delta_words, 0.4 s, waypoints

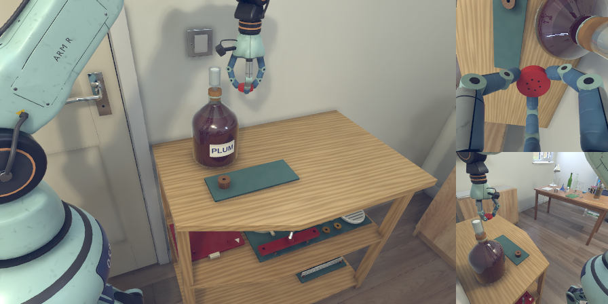R 61 333 782, 0 100 0, -4 0 100, 39, tips 0 -25 145, 25 15 146, -24 15 146. Base. Camera 628, 1 59 80, 100 -2 0

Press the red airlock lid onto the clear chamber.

R left 53 up 69 away 28 tipaway 0 close 15t500525488i468481480m532482481
